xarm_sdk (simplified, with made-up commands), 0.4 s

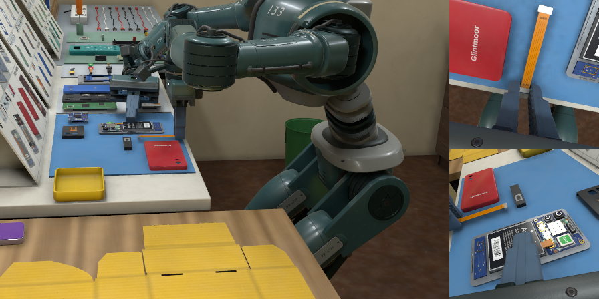R 417 -8 23, 15 89 -43, 99 -15 1, 0. L 321 87 18, 0 0 -100, -1 -100 0, 12. Base. Camera 507 1454 487, -19 -92 -34, -98 19 5
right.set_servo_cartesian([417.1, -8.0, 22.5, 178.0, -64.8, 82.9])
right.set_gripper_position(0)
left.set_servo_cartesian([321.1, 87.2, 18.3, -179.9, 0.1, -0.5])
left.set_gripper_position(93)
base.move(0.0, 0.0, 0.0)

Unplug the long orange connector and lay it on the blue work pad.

right.set_servo_cartesian([415.6, -9.7, 8.0, 180.0, -62.7, 81.4])
left.set_servo_cartesian([322.2, 86.6, 12.0, -179.9, 0.3, -0.5])
left.set_gripper_position(66)
base.move(-0.1, -0.1, 0.0)
